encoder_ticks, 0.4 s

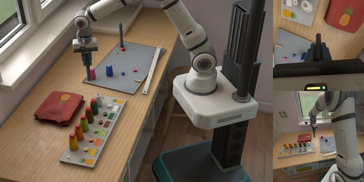R joints 21 25 95 0 60 -99, 568 -198 195, 0 0 -100, 98 -20 0, 17. Torso joints 457. Base. Camera 820 1350 1176, -24 -76 -60, -95 32 -2
2289,2338,3125,2044,2730,918,17,457,0,0,2048

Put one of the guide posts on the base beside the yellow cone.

2192,2373,3079,2049,2736,798,13,457,0,0,2048
